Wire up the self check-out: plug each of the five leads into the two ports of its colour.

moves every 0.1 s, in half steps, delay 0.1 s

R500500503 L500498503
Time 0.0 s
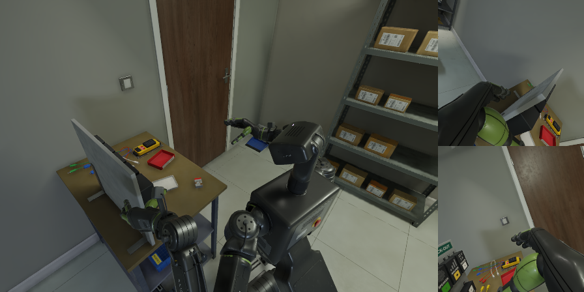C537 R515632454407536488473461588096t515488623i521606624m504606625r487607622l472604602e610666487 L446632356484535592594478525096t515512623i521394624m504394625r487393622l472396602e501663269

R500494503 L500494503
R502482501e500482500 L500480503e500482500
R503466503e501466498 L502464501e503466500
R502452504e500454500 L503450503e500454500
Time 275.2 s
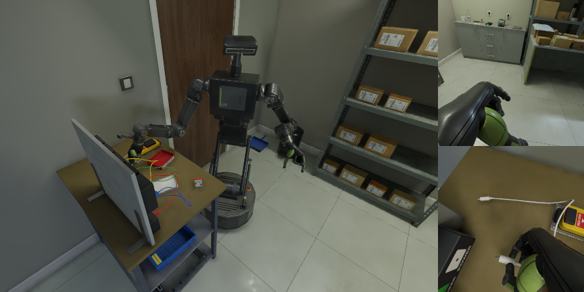C537 R383710473510577437439555558002t517534607i519557609m507544566r490541559l478540554e437689544 L605692460478575437406500533054t515500625i515406626m507456574r490460566l479461559e625686561

R496524445498502499500t501506497m500501498r500501498l501501498
R497512466i501493496
R499502486t501507497m500501498r500501498
Rt500505498i500495497l500500499
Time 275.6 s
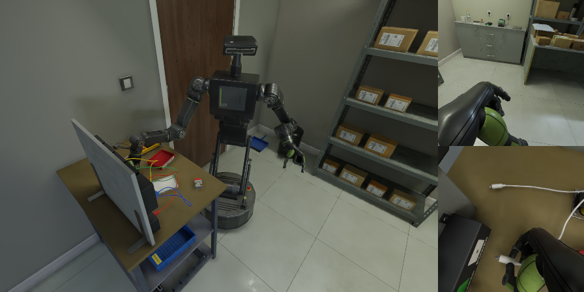C537 R382716460510576436442557559001t518534606i519557608m507545564r490542557l479541552e438685534 L605692460478575437406500533054t515500625i515406626m507456574r490460566l479461559e625686561

Rt500503499i500497499
Rm500499502r500499501l500500501
Rr500499502
Ri501496498m500499503l501499502
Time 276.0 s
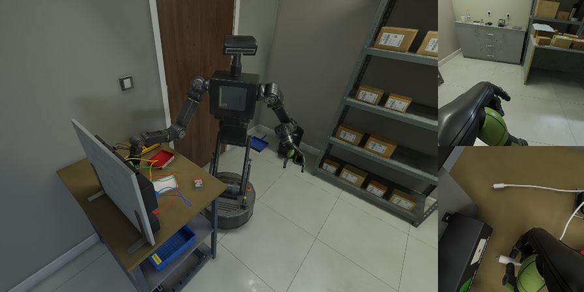C537 R382716460510576436442557559002t517534606i518557609m507545564r490543557l478541551e438685534 L605692460478575437406500533054t515500625i515406626m507456574r490460566l479461559e625686561

hold
R500498500
R497500495499504502500
R492500488495510503500
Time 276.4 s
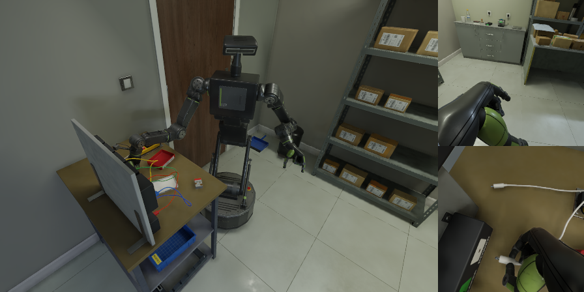C537 R382716460510576436442557559001t517534606i519557609m507544567r490542558l479540553e438685534 L605692460478575437406500533054t515500625i515406626m507456574r490460566l479461559e625686561

R487500484493514505500
R487500484492514506500
R489500486494512508500
R492500488496510505500
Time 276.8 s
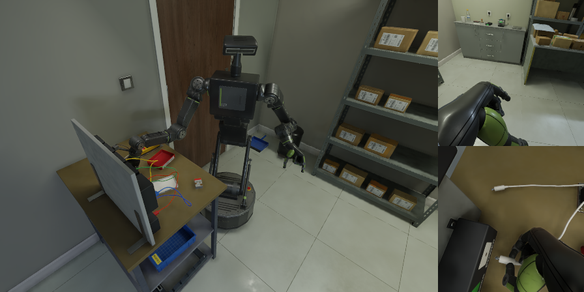C537 R380717456502574433445557561001t517534606i519557609m507544567r490542559l479540553e439684532 L605692460478575437406500533054t515500625i515406626m507456574r490460566l479461559e625686561

R495498493497506503500
hold
hold
hold
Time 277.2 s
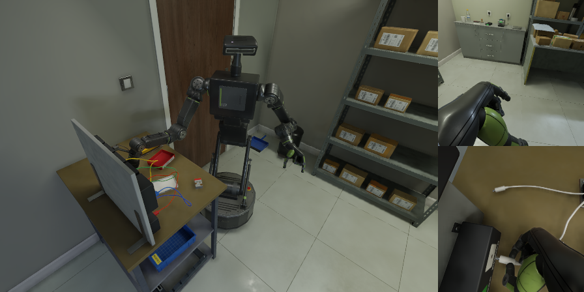C537 R378717454497572431447557563001t517534606i519557609m507544567r490542559l479540553e439684531 L605692460478575437406500533054t515500625i515406626m507456574r490460566l479461559e625686561

hold
hold
R502498504
hold
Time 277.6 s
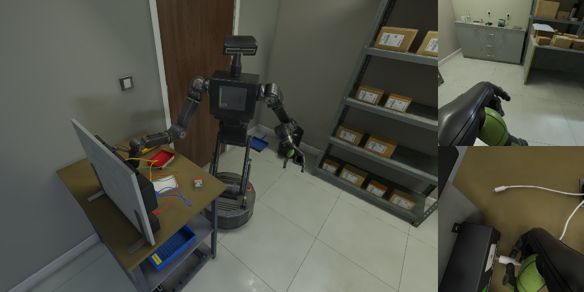C537 R378717454497572431447557562001t517534606i519557609m507544567r490542559l479540553e439684531 L605692460478575437406500533054t515500625i515406626m507456574r490460566l479461559e625686561

hold
hold
R498498496503502497500t501505498i501495497r500500501l500500501
R495498493502502494500t501506498i501494497m500500499r500500499l500501500
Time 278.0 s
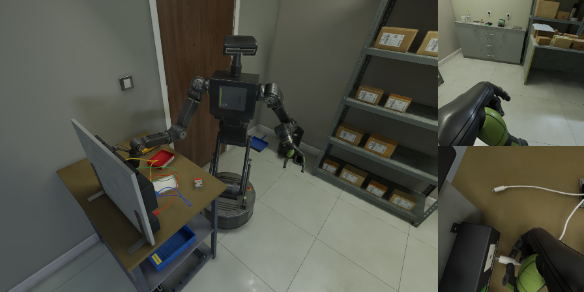C537 R378717455497572431447557562001t517534606i519557609m507544567r490542559l479540553e439684531 L605692460478575437406500533054t515500625i515406626m507456574r490460566l479461559e625686561

R494496492m500501498l500501499
R492496494t501506497i501494497m500500497r500501498l500501498
R492498494m500501498r500501498
R494496495m500500498
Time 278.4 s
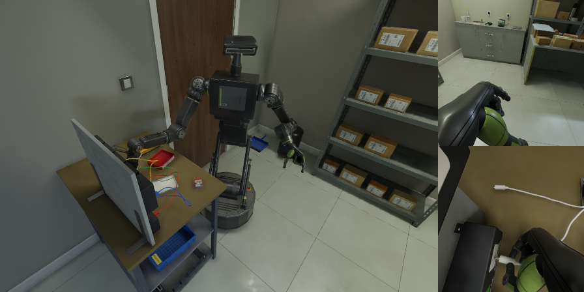C537 R377717453498573432449558564001t517534607i519557608m507545565r490542558l478541553e438682528 L605692460478575437406500533054t515500625i515406626m507456574r490460566l479461559e625686561

Rt501506497i501493496l500500499
Rt502508497i501492496
Rt502509496i502491495
Rt502510495i502490494
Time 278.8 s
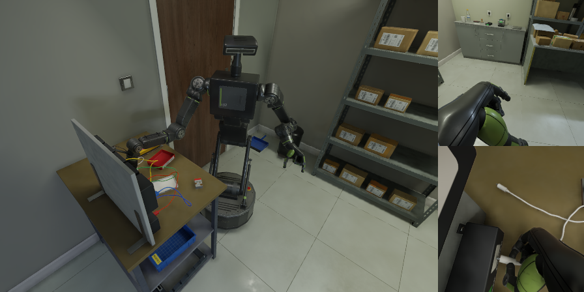C537 R377717452498573432449558564001t517534606i519556608m507545563r490543556l478541551e438681528 L605692460478575437406500533054t515500625i515406626m507456574r490460566l479461559e625686561

Rt502513494i502488493
R496496499t503517491i502484490
R496494499t503517490
R494494498
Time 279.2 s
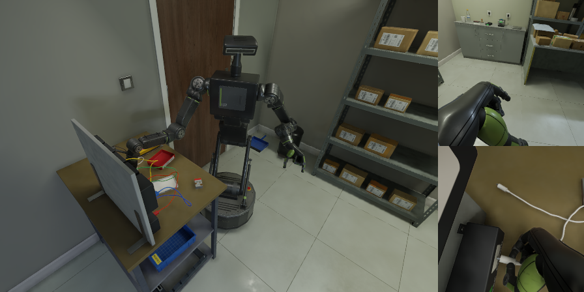C537 R376717452498573432449558564001t516535606i519556608m507545563r490543556l478541551e438681528 L605692460478575437406500533054t515500625i515406626m507456574r490460566l479461559e625686561

R493496496t503517490
R492496494
R491494492
R490494490
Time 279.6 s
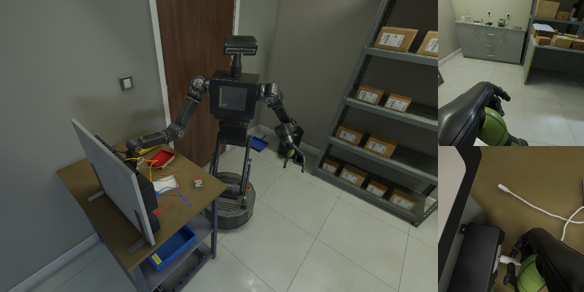C537 R376716452498573432449558564000t516535606i519556608m507545563r490543556l478541551e437680527 L605692460478575437406500533054t515500625i515406626m507456574r490460566l479461559e625686561

R490494490
R490494490
hold
hold
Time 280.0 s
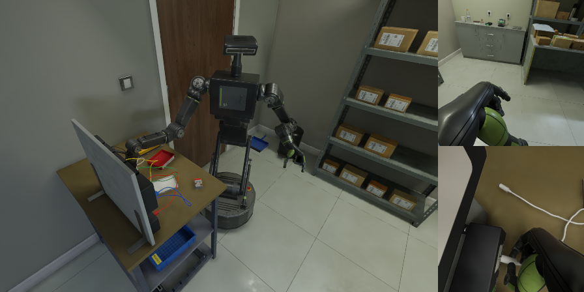C537 R376716451498574432449558564000t515536606i519557608m507545563r490543556l478541551e437679526 L605691460478575437406500533054t515500625i515406626m507456574r490460566l479461559e625686561

hold
R491492492
R489490494
hold
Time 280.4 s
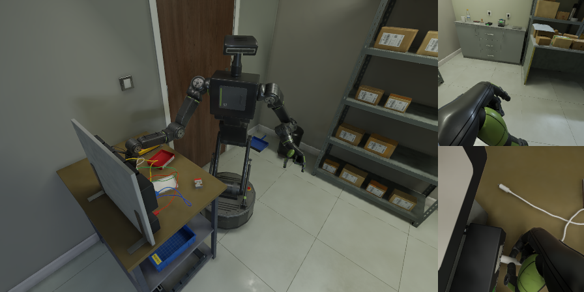C537 R376716451498574432449558564000t515536606i519557608m507545563r490543556l478541551e437679526 L605691460478575437406500533054t515500625i515406626m507456574r490460566l479461559e625686561

hold
hold
R489492494
R486492491
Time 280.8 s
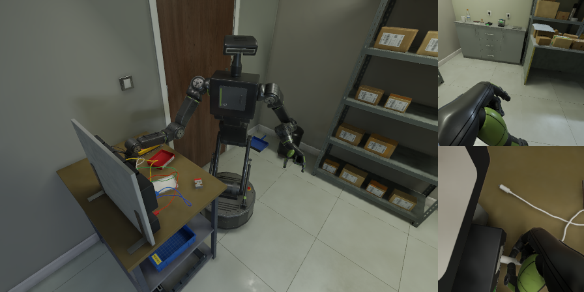C537 R375716451498574432449558564000t515536606i519557608m507545563r490543556l478541551e436679526 L605692460478575437406500533054t515500625i515406626m507456574r490460566l479461559e625686561

hold
hold
R491494492499500502500
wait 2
R495496496
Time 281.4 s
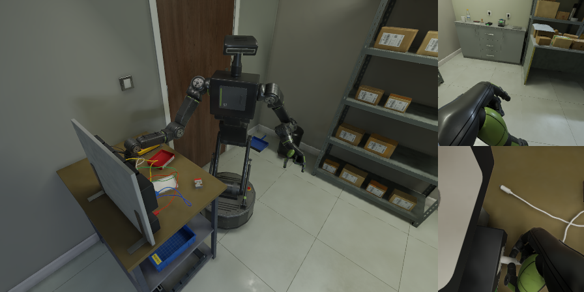C537 R375716451498574432449557564000t515535606i519557608m507545563r490543556l478541551e436678526 L605692460478575437406500533054t515500625i515406626m507456574r490460566l479461559e625686561

R498498499
R500498503
R501500506
R501500506
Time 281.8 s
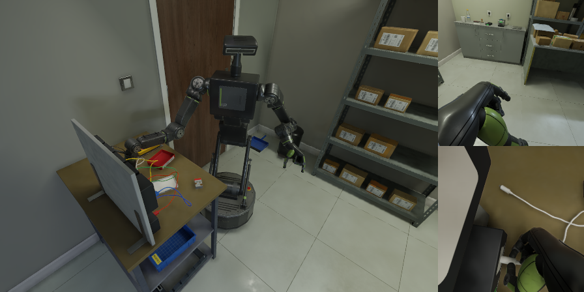C537 R375716451498573432449558564000t516535606i519556608m507545563r490543556l478541551e436679526 L605692460478575437406500533054t515500625i515406626m507456574r490460566l479461559e625686561

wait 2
Rt503516491i503485491m500500501
R500498503t502508496i501495495m500499505r500500503l501498502
Rt501498500i499505499m499499506r500497505l500499505
Rt501494501i499509500m499498508r500498505l501498505
Rt501492502i499510500m500500504r500499504
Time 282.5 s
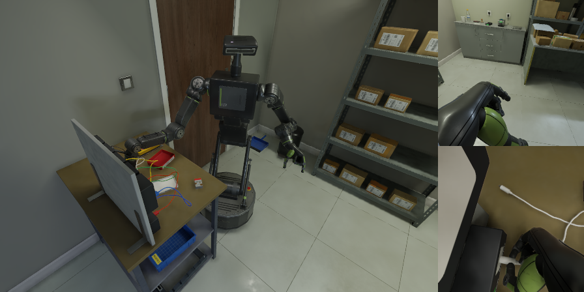C537 R375716451498573432449557564001t516534606i518557607m507544567r490542559l478540553e436680527 L605692460478575437406500533054t515500625i515406626m507456574r490460566l479461559e625686561

Rt501493502i499506501m500500502r500499504l500500502
Rt501498499i500502500m500501503r500500504l500500502
Rt500501498i500499500r500500505
Rr499500505l501500502
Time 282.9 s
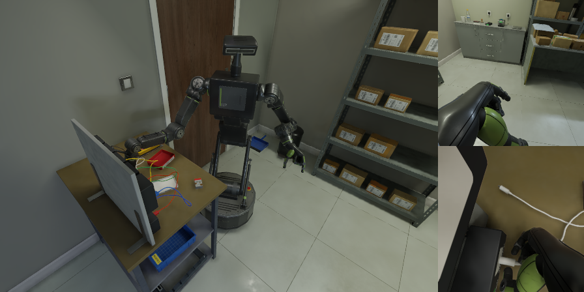C537 R375716452498573432449557564013t517527608i517566608m506543571r490540563l478539557e437680527 L605692460478575437406500533054t515500625i515406626m507456574r490460566l479461559e625686561

Rr499500505
hold
hold
R501494506r500500501
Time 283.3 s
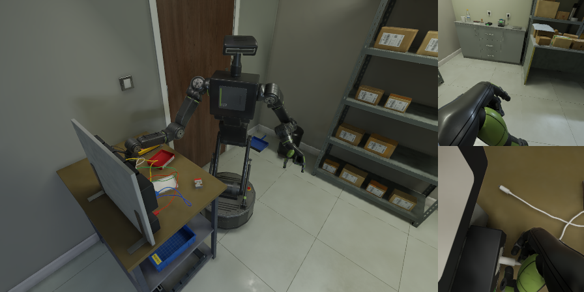C537 R375716451498573432449558564011t517528606i517566608m506544574r490540569l479539559e437680527 L605692460478575437406500533054t515500625i515406626m507456574r490460566l479461559e625686561

R501486514
R500474528r501500500
R497462542502500501500r501500499
R490462554503502505500t499490501i499510500r500500498e489514532
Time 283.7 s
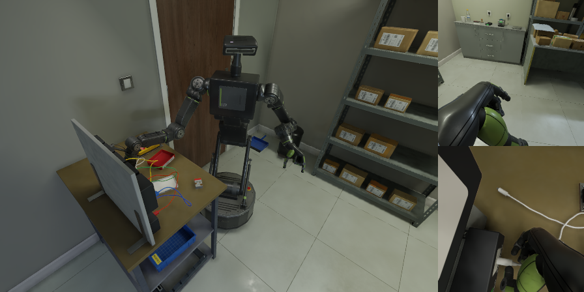C537 R375713454498573432449558564011t517528606i517566608m506544574r490540570l479539559e437681528 L605692460478575437406500533054t515500625i515406626m507456574r490460566l479461559e625686561

R480472559506502508500r500500498
R469486563508504512500t499492501r500500498
R461498566511504514500t500497500r500500498
R456506570515504517500
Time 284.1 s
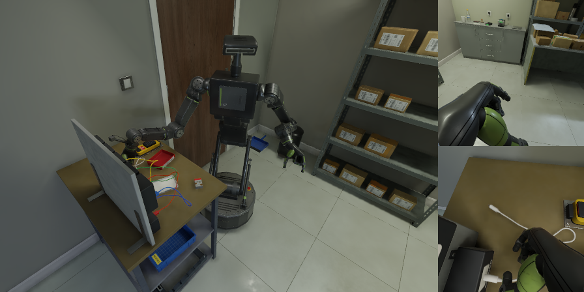C537 R371708466492576435447552567025t516519607i517575608m506544574r490540568l479539559e434684536 L605692460478575437406500533054t515500625i515406626m507456574r490460566l479461559e625685561

R453506570515506517500t500500499
R450508570515506520500
R448510566515506520500
R444516560518506520500e478498536
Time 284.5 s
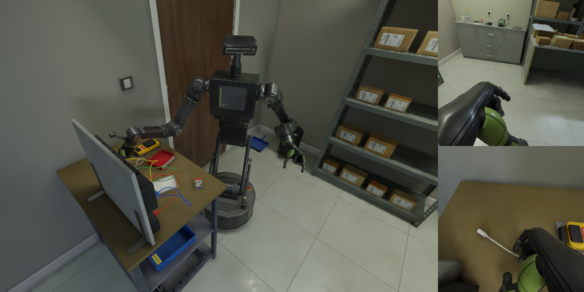C537 R360710481480580444444537574026t517518606i516576608m506544574r490540567l479539559e431686545 L605692460478575437406500533054t515500625i515406626m507456574r490460566l479461559e625685561

R440524549519508521500e475492524
R438528538519508521500
R440530526519506521500
R450524516515506517500
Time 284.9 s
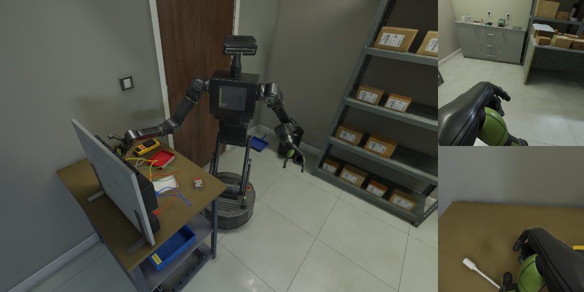C537 R347715492465583456443518580026t517519606i516576608m506544574r490540567l479539559e427685550 L605691460478575437406500533054t515500625i515406626m507456574r490460566l479461559e625686561

R467516509510504510500
R483508505505502507500
hold
hold
